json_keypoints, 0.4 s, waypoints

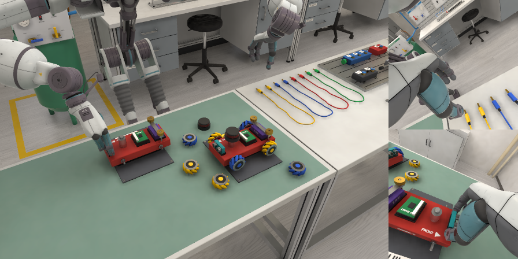R 569 -332 78, 1 18 -98, 100 -6 0, 25, tips 23 26 153, 24 87 154, 9 56 78. L 439 433 133, 0 0 -100, 100 0 0, 70, tips 21 -12 153, 34 -103 155, 9 -103 155. Base. Camera 1369 -454 780, -67 38 -64, 50 86 -1
{"right": {"points": [567.0, -354.3, 196.4, 546.1, -331.0, 78.4, 591.2, -333.8, 78.5], "thumb": [22.9, 25.5, 152.7], "index": [24.4, 86.8, 154.5], "middle": [8.6, 55.6, 78.4]}, "left": {"points": [439.0, 432.7, 252.7, 484.5, 433.0, 132.8, 394.2, 432.8, 132.6], "thumb": [21.1, -12.5, 153.2], "index": [33.6, -103.1, 154.8], "middle": [9.3, -103.2, 154.6]}, "base": [0.0, 0.0, 0.000]}

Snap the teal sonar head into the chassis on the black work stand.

{"right": {"points": [567.2, -353.4, 196.6, 553.0, -330.9, 78.6, 583.3, -332.8, 78.5], "thumb": [24.6, 59.9, 142.9], "index": [28.3, 52.9, 143.3], "middle": [8.6, 55.6, 78.3]}, "left": {"points": [440.9, 431.7, 252.5, 486.0, 432.1, 132.5, 396.1, 431.9, 132.4], "thumb": [21.2, -12.0, 153.2], "index": [34.1, -103.7, 154.8], "middle": [9.3, -102.9, 154.6]}, "base": [0.0, 0.3, 0.001]}
